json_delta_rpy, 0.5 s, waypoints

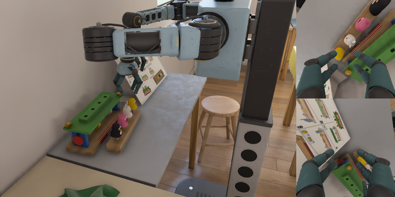R 447 -101 208, 1 2 -100, -90 43 0, 52, tips 19 -34 131, 19 34 131, -19 34 131, -19 -35 131. L 406 58 168, 5 2 -100, 69 72 5, 40, tips 19 28 131, 19 -28 131, -19 -28 131, -19 28 131. Base. Camera -39 902 631, 34 -81 -47, -93 -37 -3

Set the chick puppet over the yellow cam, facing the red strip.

{"right": {"position": {"x": -8.8, "y": -23.9, "z": 6.0}, "rotation": {"roll": -0.6, "pitch": 1.0, "yaw": -4.0}, "thumb": {"thumb_x": 0.0, "thumb_y": -0.8, "thumb_z": -0.3}, "index": {"index_x": 0.0, "index_y": 0.1, "index_z": 0.0}, "middle": {"middle_x": 0.0, "middle_y": -0.1, "middle_z": 0.1}, "ring": {"ring_x": 0.0, "ring_y": 0.4, "ring_z": 0.0}}, "left": {"position": {"x": 0.6, "y": -34.5, "z": -47.9}, "rotation": {"roll": -0.7, "pitch": -0.8, "yaw": 1.8}, "thumb": {"thumb_x": -0.3, "thumb_y": -0.2, "thumb_z": 0.3}, "index": {"index_x": 0.0, "index_y": -0.3, "index_z": 0.1}, "middle": {"middle_x": 0.0, "middle_y": -0.3, "middle_z": 0.1}, "ring": {"ring_x": 0.0, "ring_y": 0.3, "ring_z": 0.1}}}
